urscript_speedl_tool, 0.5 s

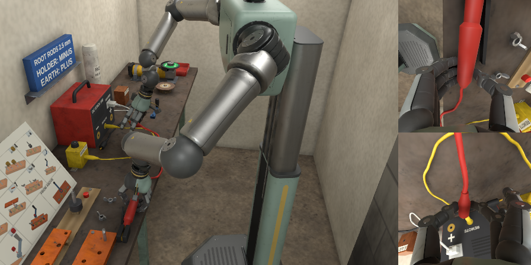R -263 809 1374, -32 95 -1, -38 -14 -91, 16, tips 0 -19 143, 23 78 145, 0 15 145, -23 78 145. L -206 877 927, -20 98 7, -98 -21 5, 26, tips 0 23 145, 23 -20 146, 0 -20 147, -23 -19 147. Base. Camera 900, 2 53 85, 100 -3 0

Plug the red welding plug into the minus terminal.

speedl(in_tool([-0.081, 0.128, 0.072, -0.27, 0.15, -0.72]), a=5) # right
rq_move(252) # right
set_thumb([0.000, 0.000, 0.000]) # right
set_index([0.000, 0.000, 0.000]) # right
set_middle([0.000, 0.000, 0.000]) # right
set_ring([0.000, 0.000, 0.000]) # right
speedl(in_tool([0.001, 0.000, 0.000, 0.00, 0.00, 0.00]), a=5) # left
rq_move(233) # left
set_thumb([0.000, 0.000, 0.000]) # left
set_index([0.000, 0.000, 0.000]) # left
set_middle([0.000, 0.000, 0.000]) # left
set_ring([0.000, 0.000, 0.000]) # left
set_base([0.000, 0.000, 0.000])
